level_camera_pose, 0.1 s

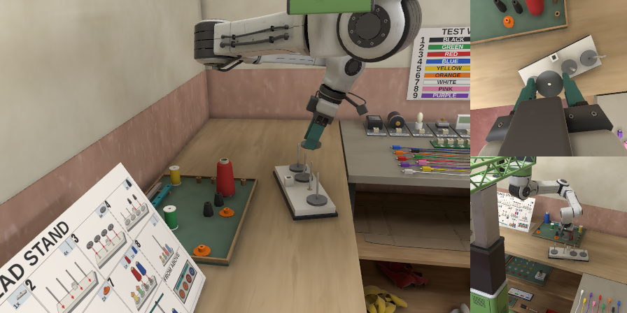R 189 368 998, -36 93 7, 17 0 98, 54. Base. Camera 548, -2 38 93, 100 4 0
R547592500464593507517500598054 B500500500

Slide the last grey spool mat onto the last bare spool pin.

R548596500464593507517500598045
